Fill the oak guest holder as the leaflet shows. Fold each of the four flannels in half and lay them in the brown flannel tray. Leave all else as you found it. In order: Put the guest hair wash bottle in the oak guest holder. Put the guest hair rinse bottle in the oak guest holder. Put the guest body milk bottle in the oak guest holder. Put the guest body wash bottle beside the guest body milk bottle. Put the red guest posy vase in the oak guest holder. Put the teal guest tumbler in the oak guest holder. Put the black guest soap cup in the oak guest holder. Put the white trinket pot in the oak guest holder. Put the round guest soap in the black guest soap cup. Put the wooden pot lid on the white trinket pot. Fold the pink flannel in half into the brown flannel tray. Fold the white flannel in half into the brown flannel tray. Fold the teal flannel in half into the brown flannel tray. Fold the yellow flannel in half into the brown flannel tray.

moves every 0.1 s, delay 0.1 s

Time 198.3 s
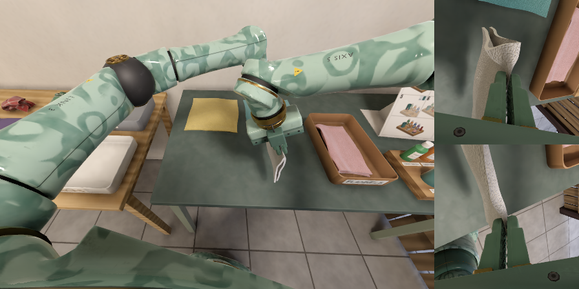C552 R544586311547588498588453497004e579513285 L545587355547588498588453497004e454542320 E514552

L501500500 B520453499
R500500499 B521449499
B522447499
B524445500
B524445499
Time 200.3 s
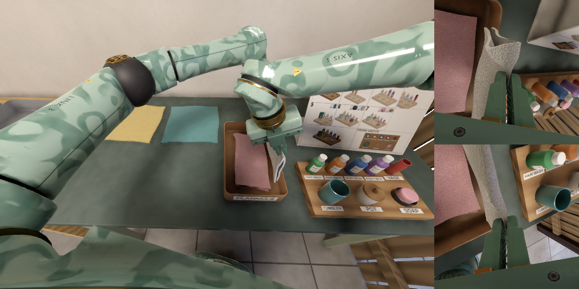C552 R543586311546589498588453497004e580514285 L545588355547588498588453497004e456542320 E514552

hold
hold
hold
hold
hold
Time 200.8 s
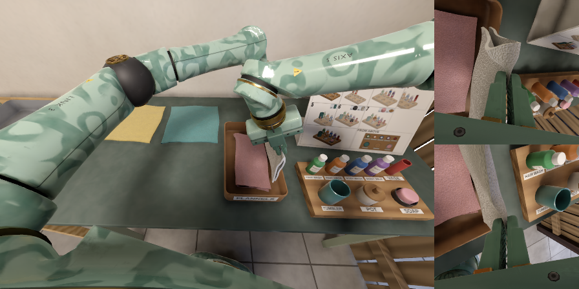C552 R544586311547588498588453497004e580513285 L545588355547588498588453497004e456542320 E514552

hold
hold
hold
hold
hold
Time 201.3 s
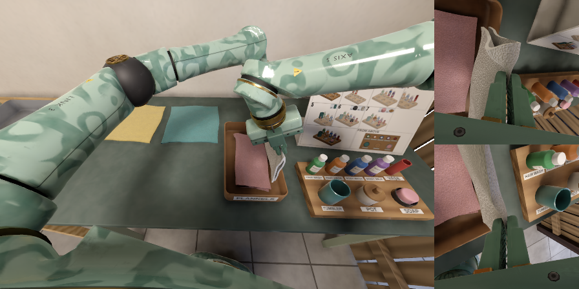C552 R544586311547588498588453497004e580513285 L545588354547588498588453497004e456542320 E514552

hold
hold
hold
hold
hold
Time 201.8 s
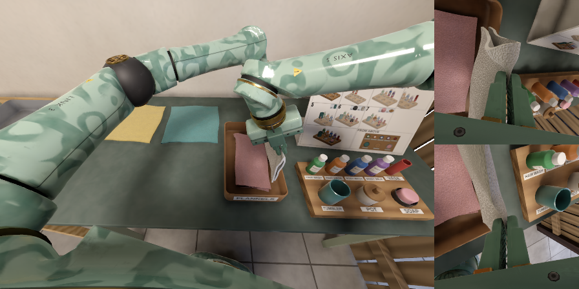C552 R544586311547588498588453497004e580513285 L545588354547588498588453497004e456542320 E514552

hold
hold
hold
hold
hold
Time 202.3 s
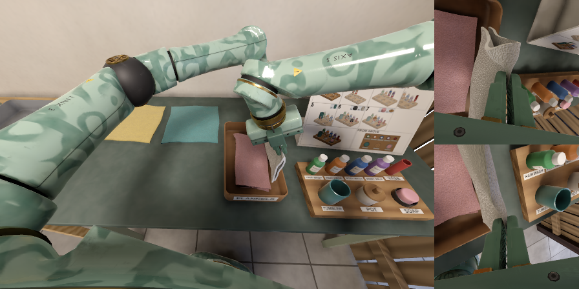C552 R544586311547588498588453497004e580513285 L545588354547588498588453497004e456542320 E514552

hold
hold
hold
hold
hold
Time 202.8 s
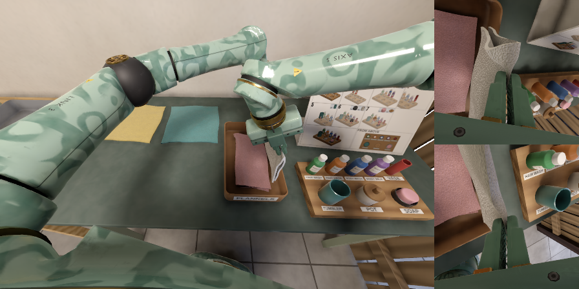C552 R544586311547588498588453497004e580513285 L545588354547588498588453497004e456542320 E514552

hold
hold
hold
hold
R500505500 L500505500
R500511500 L500511500
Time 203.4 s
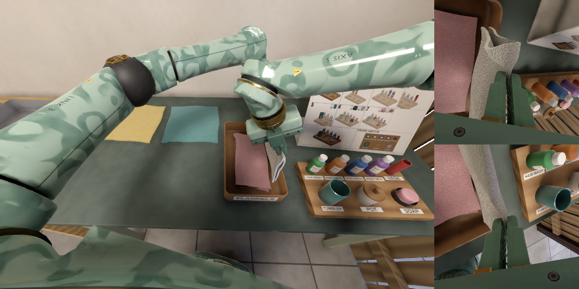C552 R544586311547588498588453497004e580513285 L545588354547588498588453497004e456542320 E514552

R500518500 L500518500
R500522500 L501522501
R500524500501499499500 L501524500
R500523500 L500523500
R496521500 L496521500
